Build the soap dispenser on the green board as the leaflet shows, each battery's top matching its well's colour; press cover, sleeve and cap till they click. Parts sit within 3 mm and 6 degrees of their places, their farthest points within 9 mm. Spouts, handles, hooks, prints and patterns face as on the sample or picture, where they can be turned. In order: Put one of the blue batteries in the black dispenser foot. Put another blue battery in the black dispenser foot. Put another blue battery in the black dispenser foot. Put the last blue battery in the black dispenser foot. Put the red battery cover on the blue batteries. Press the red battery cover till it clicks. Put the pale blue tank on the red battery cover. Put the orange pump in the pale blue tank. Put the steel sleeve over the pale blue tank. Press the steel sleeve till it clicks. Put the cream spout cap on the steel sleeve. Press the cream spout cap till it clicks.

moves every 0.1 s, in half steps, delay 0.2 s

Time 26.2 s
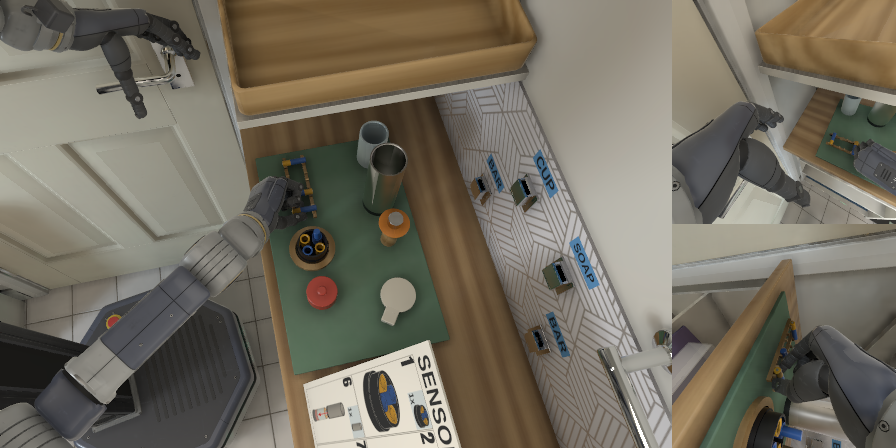C568 R488692333566573518479495598000t515536625i516558626m507544574r490541566l478539560e416645238 L444637359538590478450499413096t515512623i521394624m504394625r487393622l472396602e358640317

R498494499t501506498m500500497r500500497l500500497
R498486499503504503500m500500497r500501498l500501498
R498474499510512508500
R496468499518522515500
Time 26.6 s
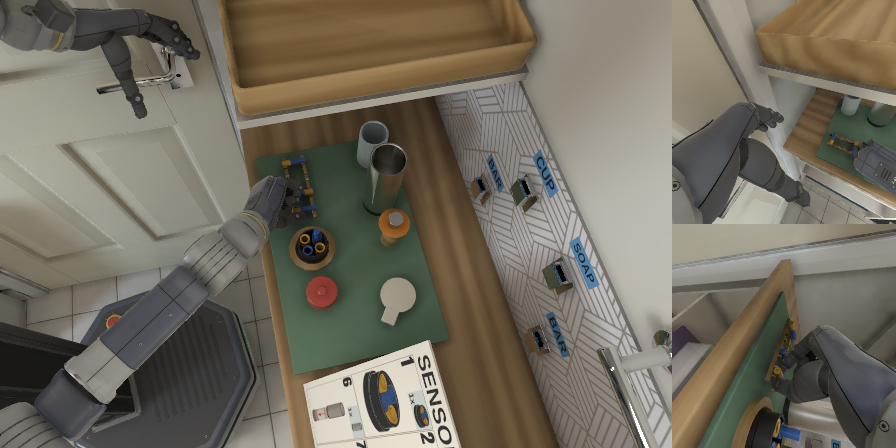C568 R488691333566573518479495598000t515536625i516557626m507544572r490540563l479539557e416645238 L444637359538590478450499413096t515512623i521394624m504394625r487393622l472396602e358640317

R493470495528534523500
R494474493534540528500
R495478492534540528500
R494482493532540527500
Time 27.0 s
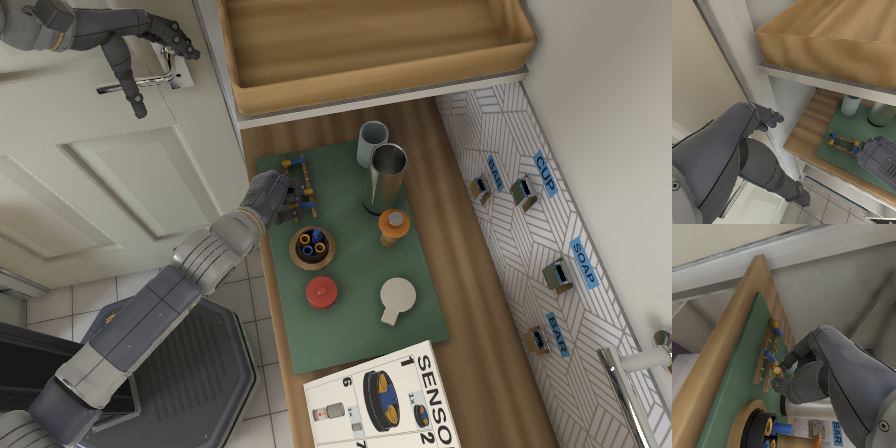C568 R488686333562577517493484598000t515536625i516557626m507544569r490541561l478540556e415645235 L444637359538590478450499413096t515512623i521394624m504394625r487393622l472396602e358640317

R495482492532540527500
R495482490533538525500
R496482488535540526500
R497480484536542529500
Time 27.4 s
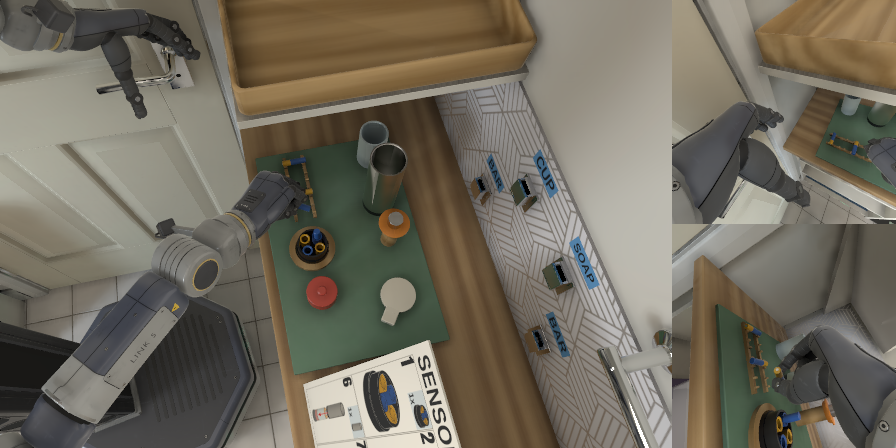C568 R486682331549585521531460586000t515536625i516557626m507544569r490541561l478540556e416645230 L444637359538590478450499413096t515512623i521394624m504394625r487393622l472396602e358640317

R498480482538544529500
R499482480539546532500
R502484477541548533500
R503488475542548531500
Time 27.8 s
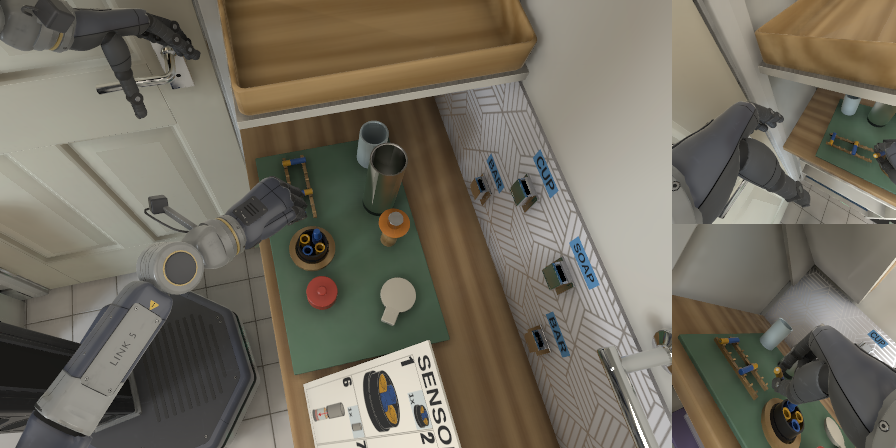C568 R486678329539587531564451559000t515536625i516557626m507544569r490541561l478540556e417645225 L444637359538590478450499413096t515512623i521394624m504394625r487393622l472396602e358640317

R504490474542546531500
R505492474542546531500
R510498474541548533500
R512502475541546533500
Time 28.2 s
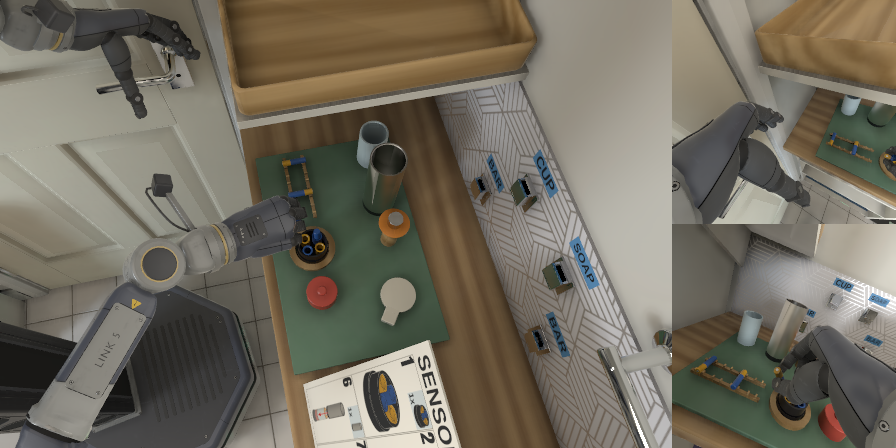C568 R486675324532583545589457516000t515536625i516557626m507544569r490541561l478540556e418645223 L444637359538590478450499413096t515512623i521394624m504394625r487393622l472396602e358640317

R513506477540544530500
R514510480536542529500
R513512483529536524500
R509510488520524516500
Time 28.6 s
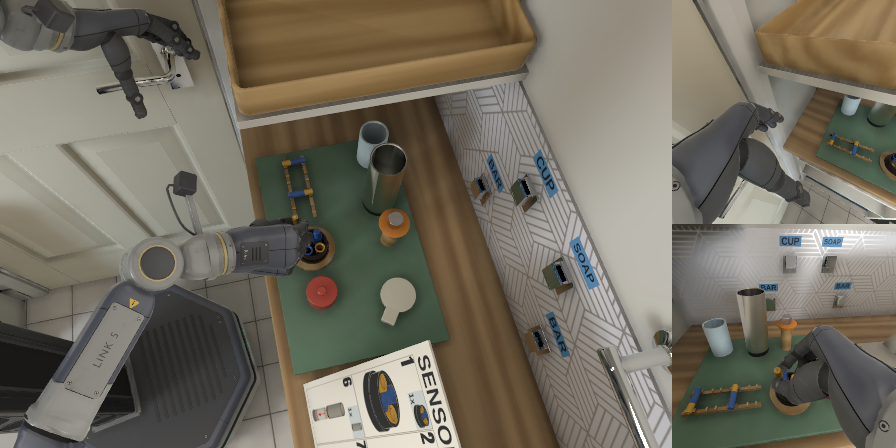C568 R489675319531575559595481473000t515536625i516557626m507544569r490541561l478540556e418645223 L444637359538590478450499413096t515512623i521394624m504394625r487393622l472396602e358640317

R505506493512514509500
hold
hold
R496504499500498504500
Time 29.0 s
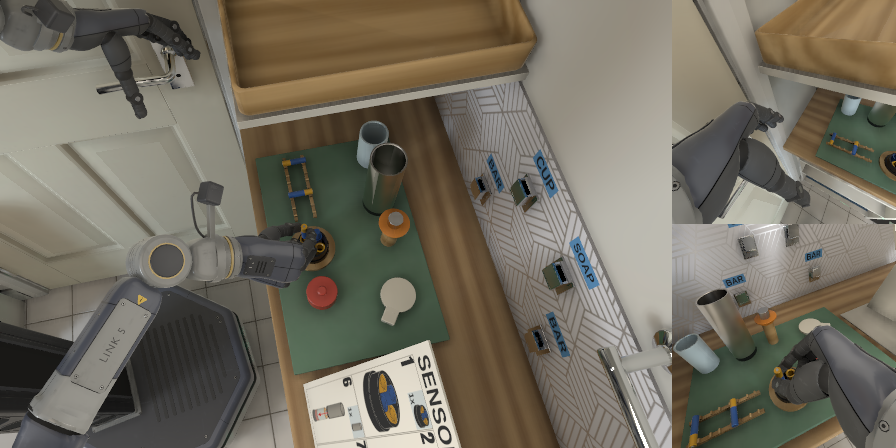C568 R491677317534569564589499454000t515536625i516557626m507544569r490541561l478540556e417645226 L444637359538590478450499413096t515512623i521394624m504394625r487393622l472396602e358640317

R496510499503500508500
R496516499
R496520499
R498524499500498500500
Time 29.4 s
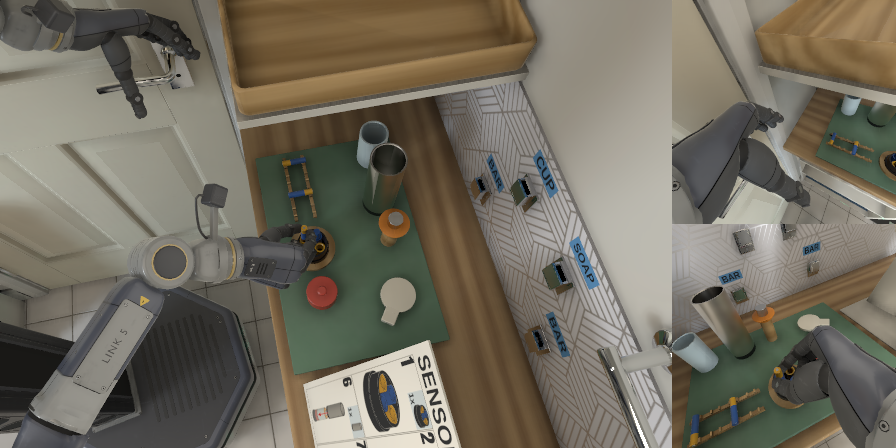C568 R491678317532569565588504453000t515536625i516557626m507544569r490541561l478540556e417645226 L444637359538590478450499413096t515512623i521394624m504394625r487393622l472396602e358640317

R498524499
R498518499
R498510499
R498506499
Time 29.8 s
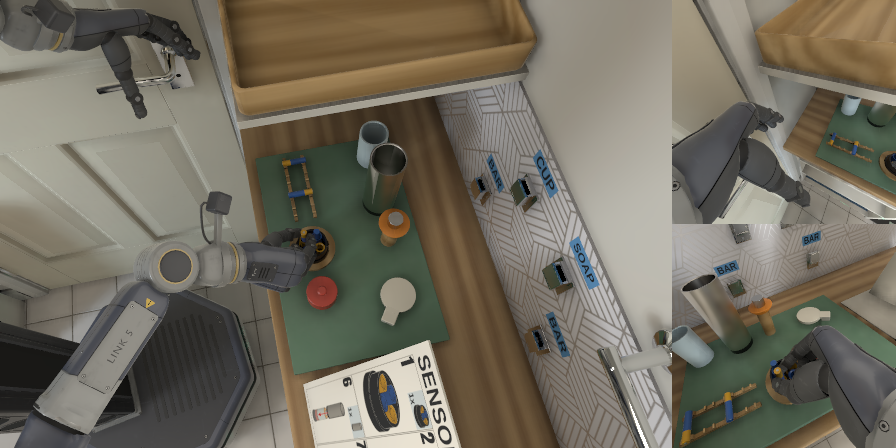C568 R491683317531569566588504453000t515536625i516557626m507544569r490541561l478540556e417645226 L444637359538590478450499413096t515512623i521394624m504394625r487393622l472396602e358640317

hold
hold
hold
Rt500503499i500497499
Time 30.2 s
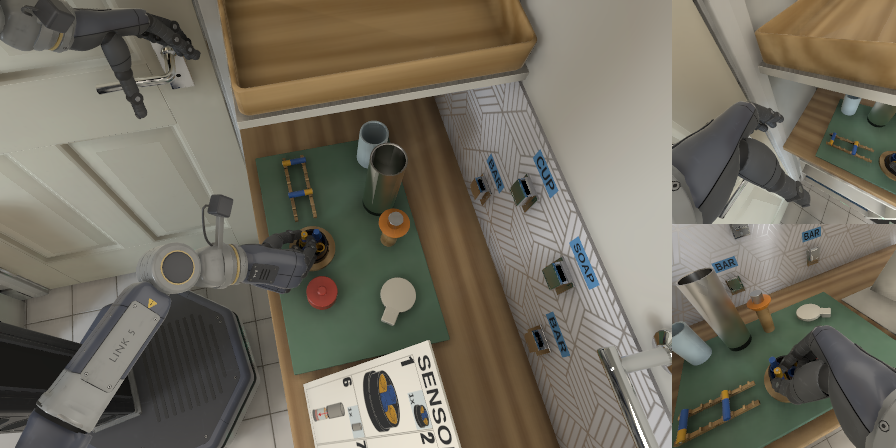C568 R491685317531569566588504453000t515536625i516557626m507544569r490541561l478540556e417645226 L444637359538590478450499413096t515512623i521394624m504394625r487393622l472396602e358640317

Rt501500500i500499500
Rt500499500i500502500
Rt500497500i500503500
Rt500496500i500504500
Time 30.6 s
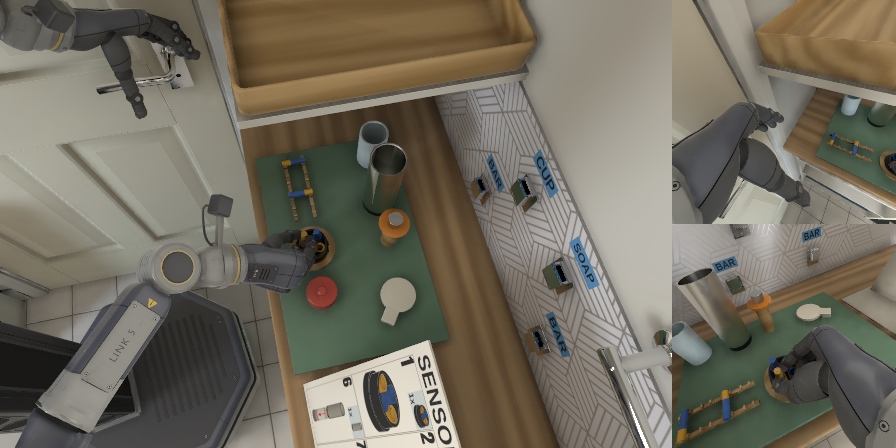C568 R491685317531569566588504453001t515535625i516557626m507544569r490541561l478540556e417645226 L444637359538590478450499413096t515512623i521394624m504394625r487393622l472396602e358640317

Rt500495500i499505500m500500501r500500501l500500501
Rt500498500m500500502r500500502l500500502
Ri499502499l500499503
Ri500500499m500500502r500500502
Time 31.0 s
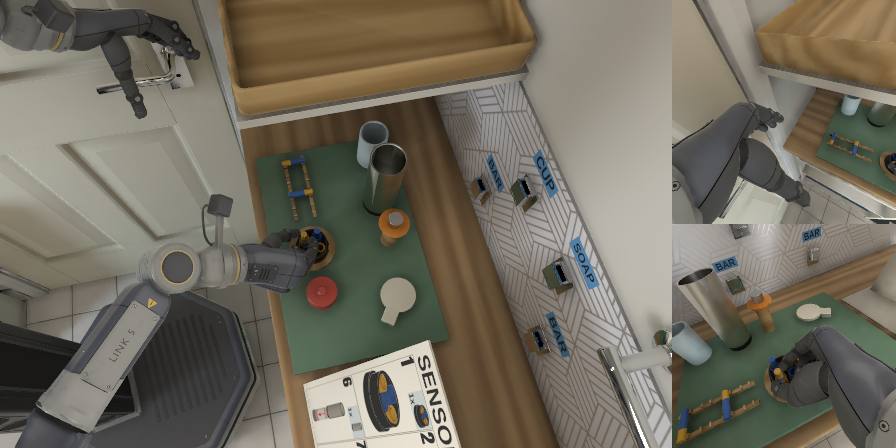C568 R491685317531569566588504453006t515531625i516561626m507544569r490541562l478540556e417645226 L444637359538590478450499413096t515512623i521394624m504394625r487393622l472396602e358640317

Rm499500502r500500502
R499496497t500501500m499500502l501500501
R499488497m500500502r500499501
R498476499r500499501
R498464499
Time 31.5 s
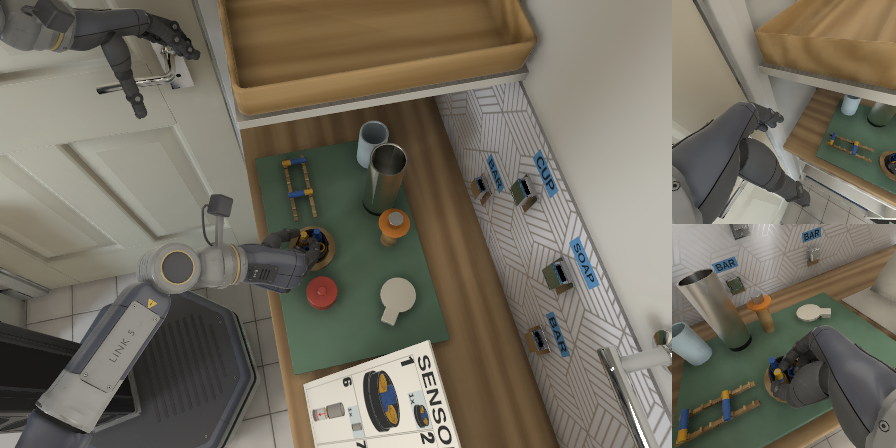C568 R491685317531569566588504453007t515531625i515562625m506544573r490541565l479539559e417645226 L444637359538590478450499413096t515512623i521394624m504394625r487393622l472396602e358640317

R495462507492490493500
R492474521477472481500
R490486532466460470500
R490494539462454466500
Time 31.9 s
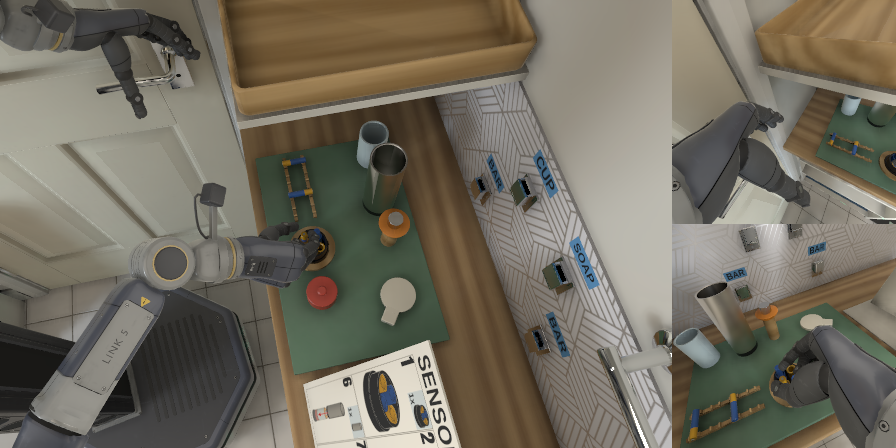C568 R491678318530571564591499459007t515531625i515563625m507544574r490540566l479539559e417645226 L444637359538590478450499413096t515512623i521394624m504394625r487393622l472396602e358640317

R488498543460452465500
R486500542460452464500
R484502541460452464500
R484502543458450465500
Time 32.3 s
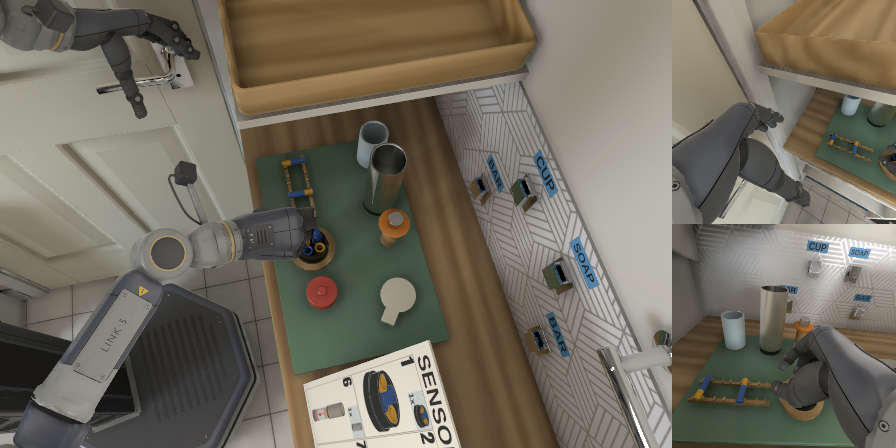C568 R489677325528580553595471492007t515531625i515563625m507544574r490540566l479539559e417645228 L444637359538590478450499413096t515512623i521394624m504394625r487393622l472396602e358640317

R485504546458450465500
R486506544460452465500
R484506543460452465500
R482508542458452465500
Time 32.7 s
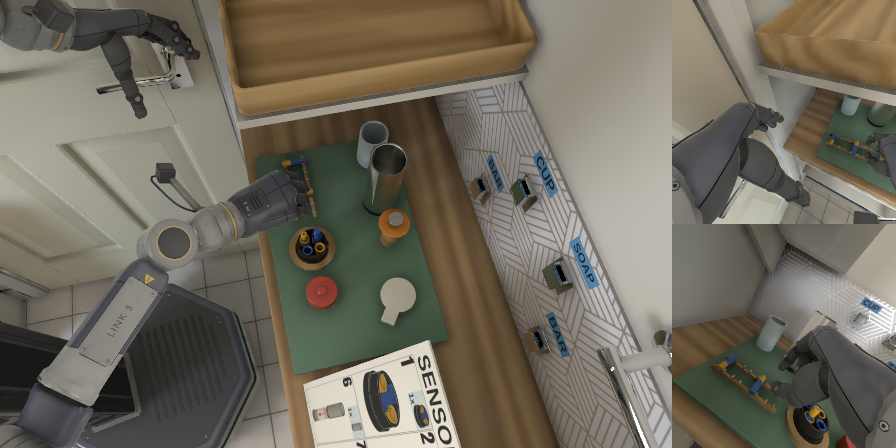C568 R486678335534586538579452538007t515531625i515563625m507544574r490540566l479539559e416645233 L444637359538590478450499413096t515512623i521394624m504394625r487393622l472396602e358640317

R484510541458452465500
R484510543460450465500
R485510539460450465500
R487512536458452465500
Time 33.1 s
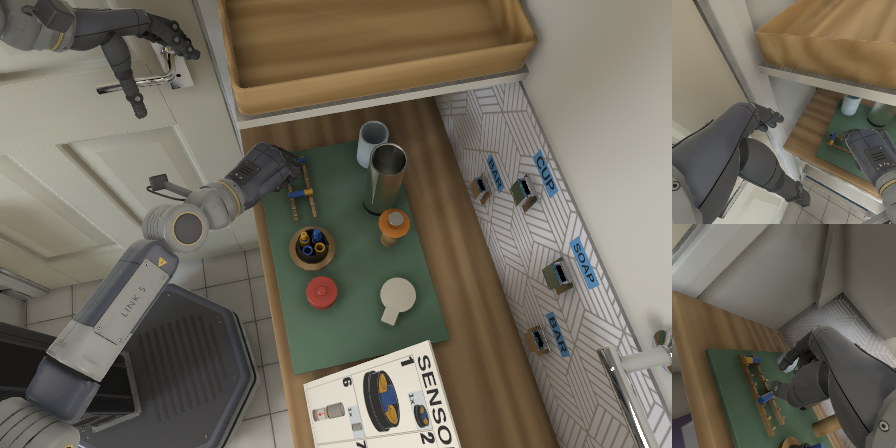C568 R483681346546585524540456581007t515531625i515563625m507544574r490540566l479539559e416645240 L444637359538590478450499413096t515512623i521394624m504394625r487393622l472396602e358640317

R486514531458454465500
R487514527461454468500
R490512520469462473500
R494506511479474481500
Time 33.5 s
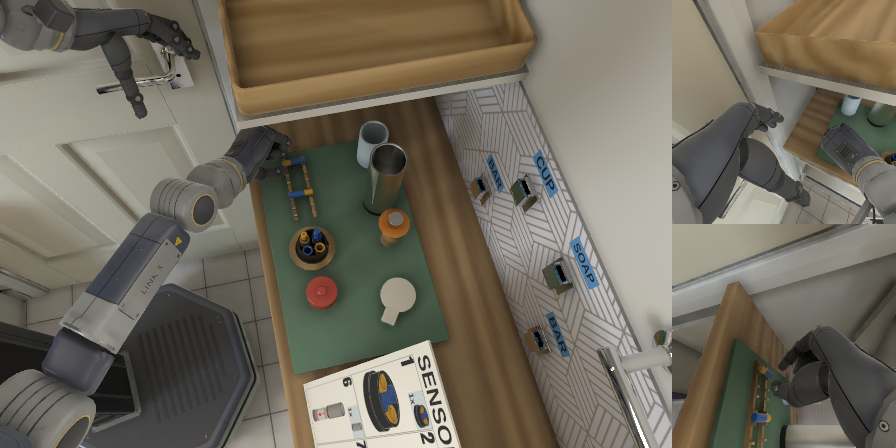C568 R481684354560578517498480598007t515531625i515563625m507544574r490540566l479539559e420644247 L444637359538590478450499413096t515512623i521394624m504394625r487393622l472396602e358640317

R496504505488486491500
R497500501495494496500
hold
R499498497
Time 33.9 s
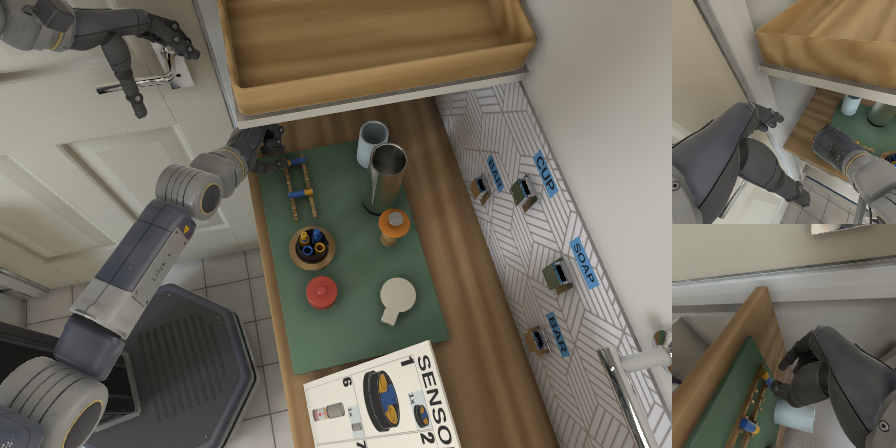C568 R480685356566573517480495598007t515531625i515563625m507544574r490540566l479539559e423643251 L444637359538590478450499413096t515512623i521394624m504394625r487393622l472396602e358640317

hold
R501502498
R501506498
R505512498
R509518499
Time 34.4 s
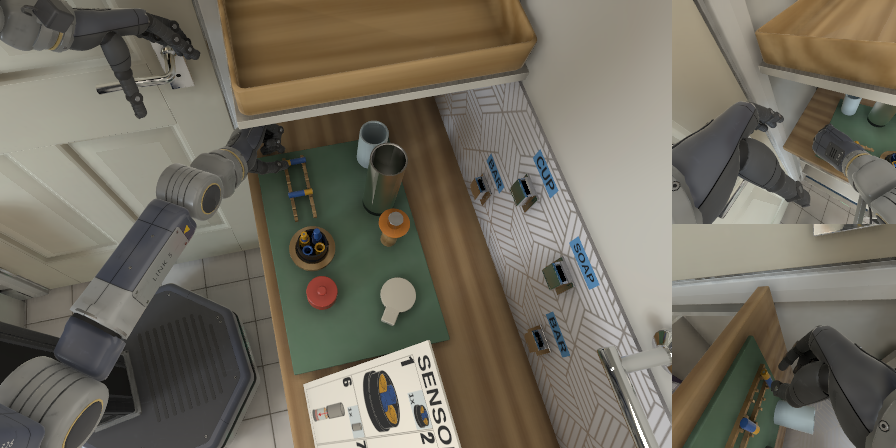C568 R480686356566573517479495598007t515531625i515563625m507544574r490540566l479539559e424643251 L444637359538590478450499413096t515512623i521394624m504394625r487393622l472396602e358640317

R509520499
R506516500
R504512500
R503506499
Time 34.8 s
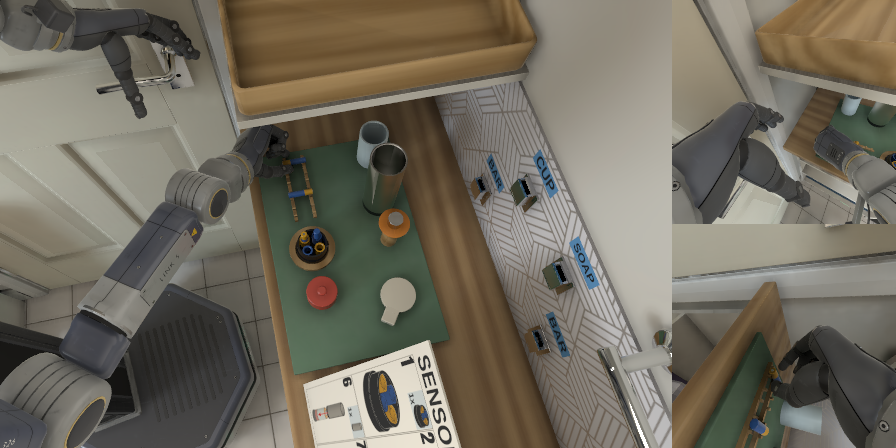C568 R482690356566573517480495598007t515531625i515563625m507544574r490540566l479539559e424643252 L444637359538590478450499413096t515512623i521394624m504394625r487393622l472396602e358640317

R501502498
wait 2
Rt500506499i500496500
hold
Rt500506500i500495500
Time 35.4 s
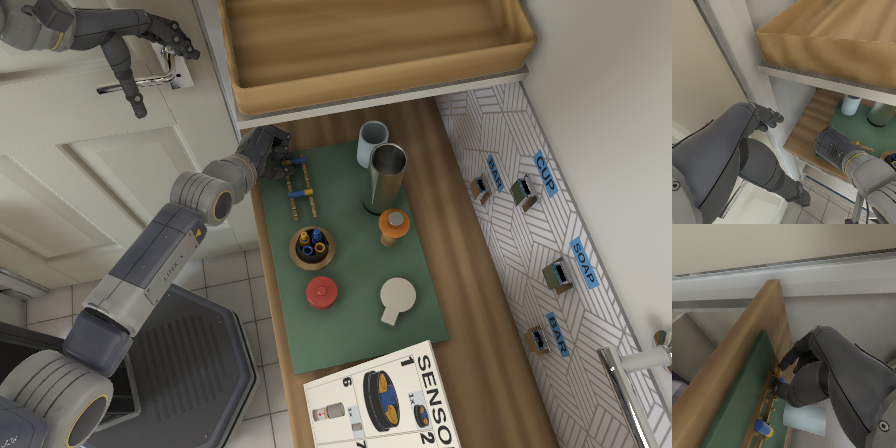C568 R483691357566573518479495598007t515531625i515563625m507544574r490540566l479539559e425642253 L444637359538590478450499413096t515512623i521394624m504394625r487393622l472396602e358640317

Rt501502500i501495500
Rt501501499i500497499
Rt501503498i501496498m500500498r500500498l500500498
Rt501506498i501495498m500500497r500500497
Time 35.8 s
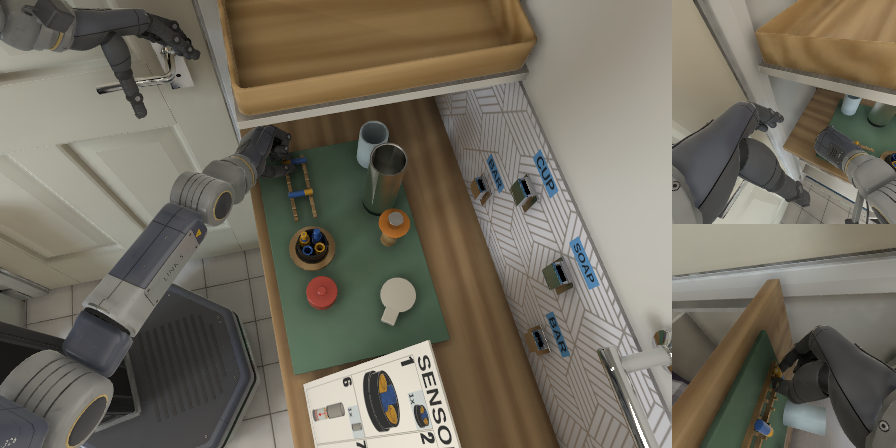C568 R483691357566573518479495598000t514536625i516559626m507544574r490540566l479539559e425642253 L444637359538590478450499413096t515512623i521394624m504394625r487393622l472396602e358640317

R499494497t501506499m500500497l500500497
R500484496503502503500m500500497r500501497
R504472489505508510500m500500497l500501498
R514464475510516523500t501504499e492502493
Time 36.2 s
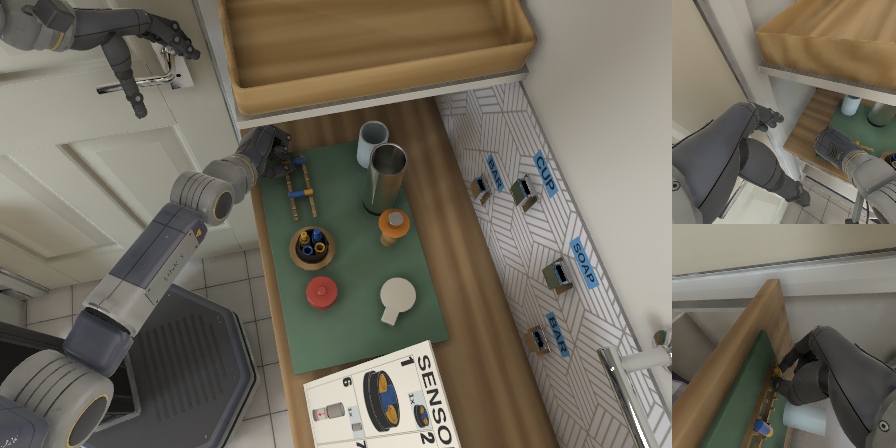C568 R483691357566573517479495598000t515537624i516558625m507544572r490540563l479539558e425642252 L444637359538590478450499413096t515512623i521394624m504394625r487393622l472396602e358640317

R526460459518528537500
R536462445523536547500
R541462436524538550500
R543462431524538550500
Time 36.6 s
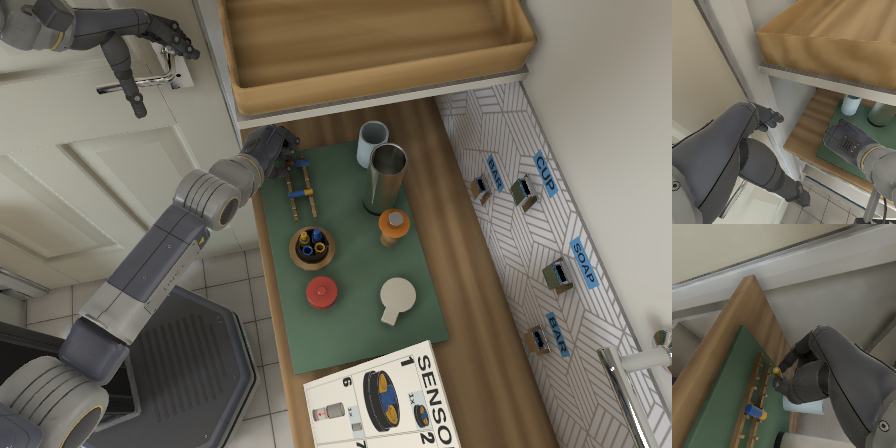C568 R485684352555582516494485599000t515537624i516558625m507544569r490541561l478540555e423643250 L444637359538590477450499413096t515512623i521394624m504394625r487393622l472396602e358640317

R543466426526536550500
R542470424526536550500
R538472422525536552500
R532478427527536553500
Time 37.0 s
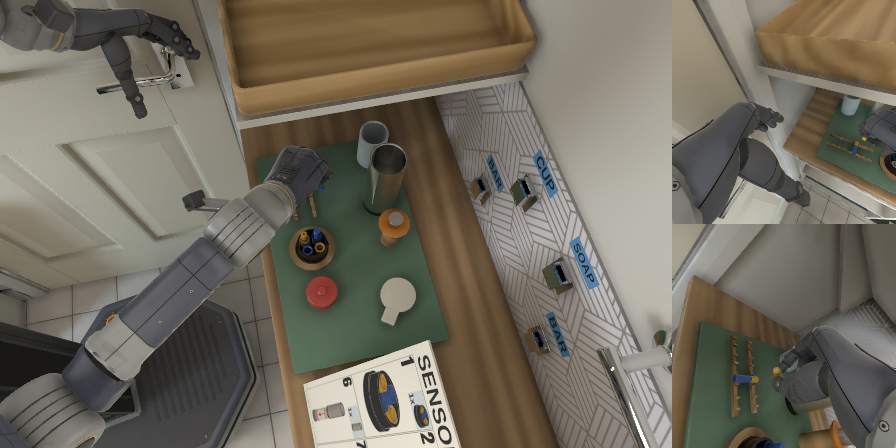C568 R494677337525594522530471591000t515537624i516558625m507544569r490541561l478540555e423644245 L444637359538590477450499413096t515512623i521394624m504394625r487393622l472396602e358640317

R526488431527538553500
R519498439527538553500
R509506448527538553500
R499516459526536550500
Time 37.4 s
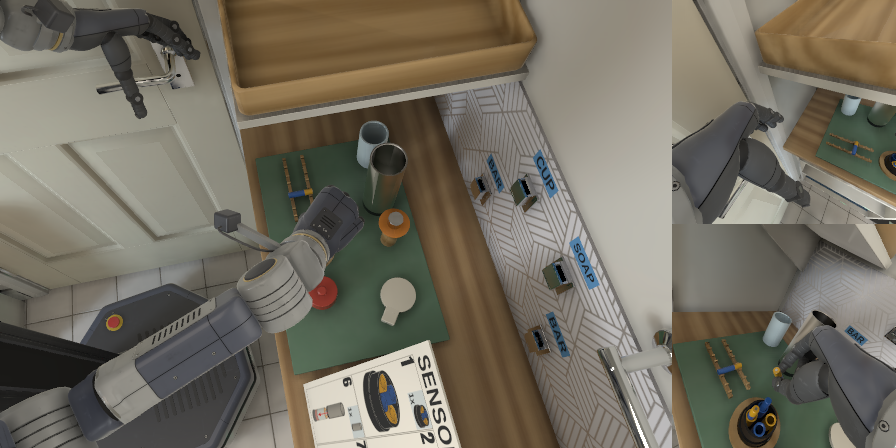C568 R500672322495592539565474571000t515537624i516558625m507544569r490541561l478540555e422645242 L444637359538590478450499413096t515512623i521394624m504394625r487393622l472396602e358640317

R490522470525534548500
R488522481519528539500
R489516489512518526500
R493508497506508513500
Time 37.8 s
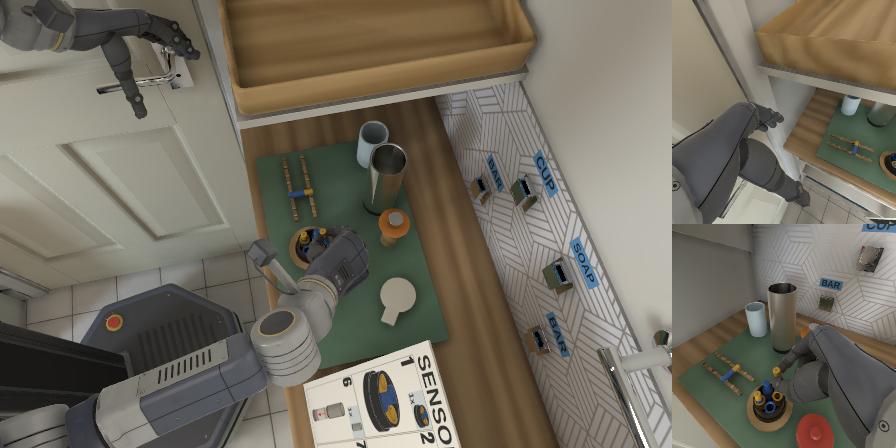C568 R500675313475576560589493545000t515537624i516558625m507544569r490541561l478540555e419645238 L444637359538590478450499413096t515512623i521394624m504394625r487393622l472396602e358640317

hold
hold
hold
R499504502498500499500
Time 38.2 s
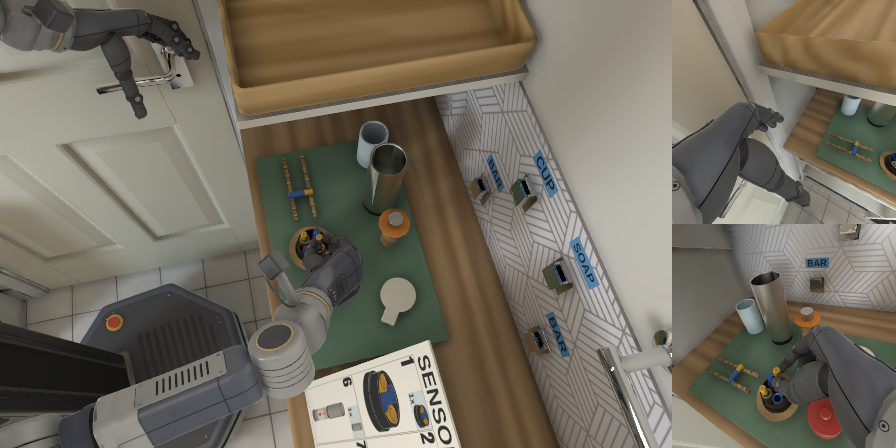C568 R498677312471569567593502538000t515537624i516558625m507544569r490541561l478540555e418645236 L444637359538590478450499413096t515512623i521394624m504394625r487393622l472396602e358640317

R500510504
R499516502499500502500
R498522499
R500526500
R500524500
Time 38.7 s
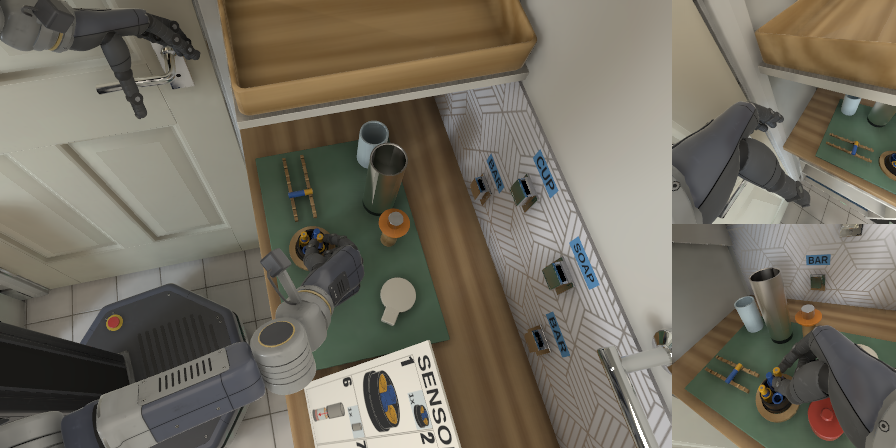C568 R499679313471569566593503538000t515537624i516558625m507544569r490541561l478540555e418645237 L444637359538590478450499413096t515512623i521394624m504394625r487393622l472396602e358640317

R498518499
R498512499
R498506499
hold
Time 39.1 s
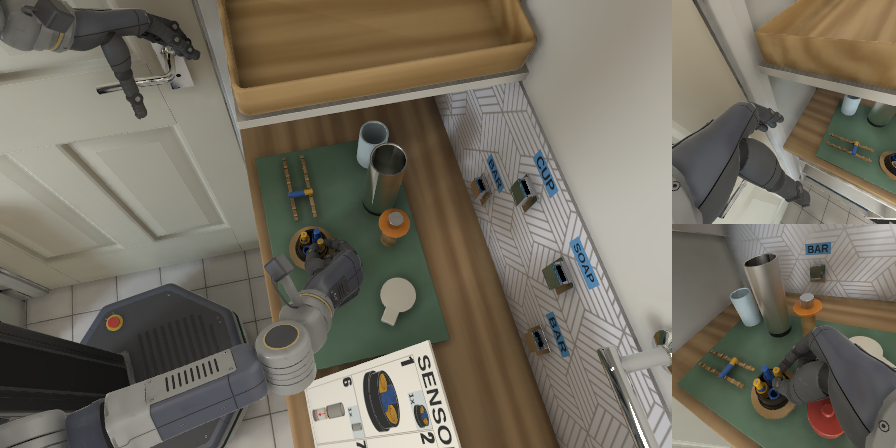C568 R499684313471569566593503538000t515537624i516558625m507544569r490541561l478540555e419645237 L444637359538590478450499413096t515512623i521394624m504394625r487393622l472396602e358640317

hold
hold
Rt499504499i500496499
Rt500502500i500498500
Rt500499500i500501500
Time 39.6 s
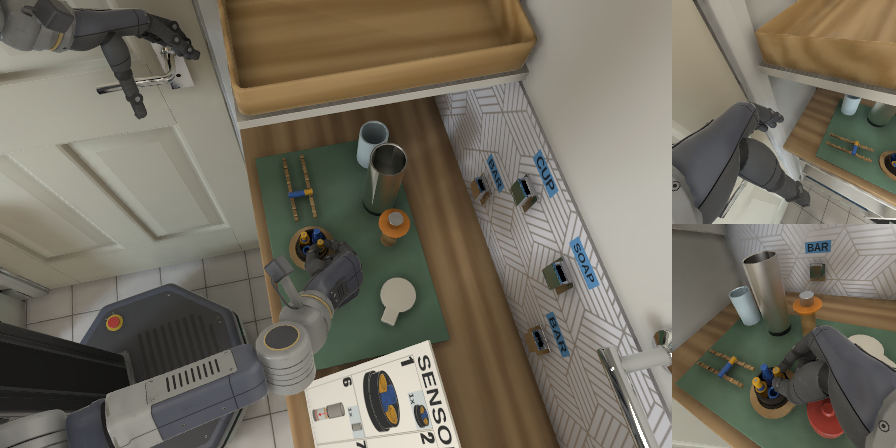C568 R499685313471569566593503537000t515537624i516558625m507544568r490541561l478540555e419645237 L444637359538590478450499413096t515512623i521394624m504394625r487393622l472396602e358640317

Rt501498500i500502500
Rt501497500i500504500
Rt500497500
Rt500497500
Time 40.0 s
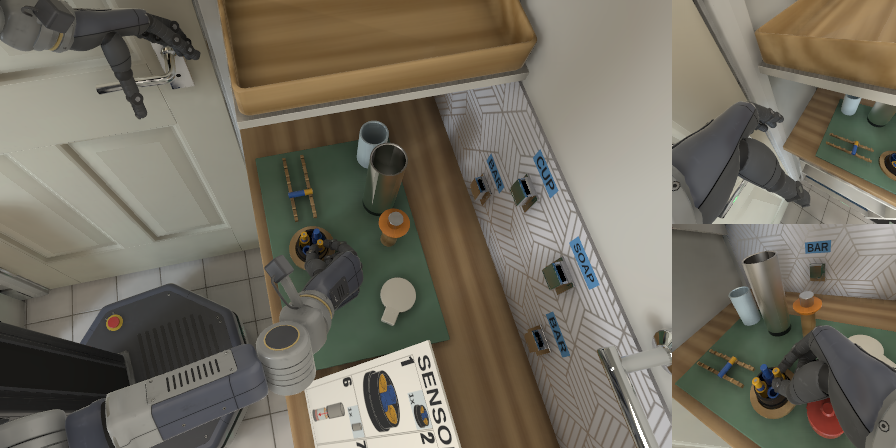C568 R499685313471569566593503537000t515536624i516558625m507544568r490541561l478540555e419645237 L444637359538590478450499413096t515512623i521394624m504394625r487393622l472396602e358640317

hold
Rt499497500
R498494499t499497501
R498486499t499496501
